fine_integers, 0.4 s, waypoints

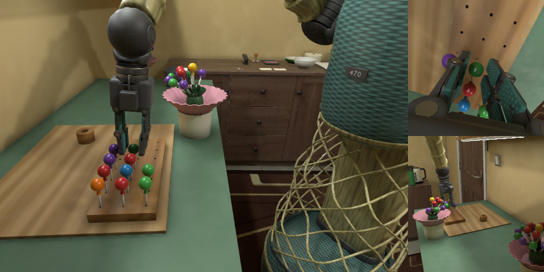R 793 -119 95, 10 0 -100, -89 45 -8, 30. Camera 917 392 380, -46 -76 -46, -86 51 2
79298,-11907,9510,-15990,26045,-720,2951

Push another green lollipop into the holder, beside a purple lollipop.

79321,-11940,9475,-15987,26046,-713,1151
